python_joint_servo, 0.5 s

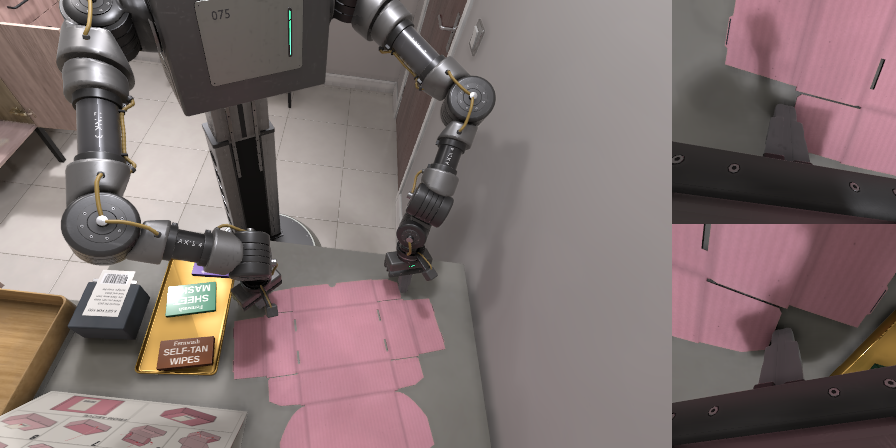R joints 68 21 -105 89 -68 -20 142, 465 -168 12, -1 -2 -100, 25 -97 2, 0. L joints 75 21 -118 75 -42 -17 125, 600 193 14, 28 -6 -96, -31 -95 -3, 0. Torso joints 866. Base. Camera 832 -240 874, -47 35 -81, 49 87 9
right.servo_j([1.192, 0.371, -1.824, 1.546, -1.187, -0.344, 2.480])
right.gripper.move(0.000)
left.servo_j([1.314, 0.369, -2.053, 1.317, -0.739, -0.291, 2.181])
left.gripper.move(0.000)
torso.move(0.866)
base.move(0.000, 0.000, 0.000)

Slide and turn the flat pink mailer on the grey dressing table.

right.servo_j([1.204, 0.394, -1.837, 1.546, -1.169, -0.335, 2.386])
left.servo_j([1.284, 0.420, -2.001, 1.543, -0.910, -0.434, 2.538])
torso.move(0.865)
